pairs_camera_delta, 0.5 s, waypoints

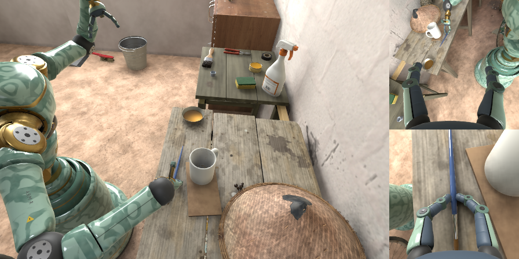R -65 162 729, 9 6 99, 98 14 -10, 4, tips 0 -8 96, 0 7 97. L -302 -330 762, 33 94 -6, -94 33 6, 83, tips 0 50 96, 0 -49 97. Camera 655, 3 -68 -73

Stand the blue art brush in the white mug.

R: position x=+2 y=-21 z=-24 rotation rx=+0.4 ry=+0.5 rz=+0.5 grip=-4 thumb thumb_x=+0 thumb_y=+6 thumb_z=-2 index index_x=+0 index_y=-7 index_z=-3 | L: position x=+0 y=+0 z=+0 rotation rx=+0.1 ry=+0.1 rz=-0.1
